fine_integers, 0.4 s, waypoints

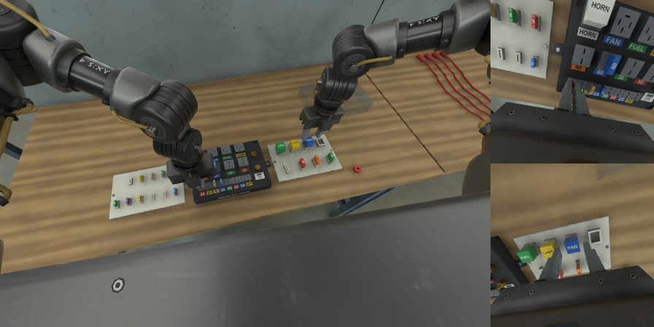R 475 -296 70, 0 0 -100, 7 -100 0, 42. L 358 86 70, 0 0 -100, 7 -100 0, 4. Base. Camera 115 -11 603, 47 -8 -88, -16 -99 0
47480,-29631,6953,-31388,-1040,-43,4170,35834,8586,7037,-31367,-1112,37,410,0,0,0

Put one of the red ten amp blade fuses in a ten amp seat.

47479,-29622,6955,-31389,-1038,-43,4170,35742,8612,6819,-31373,-974,41,0,2,0,0
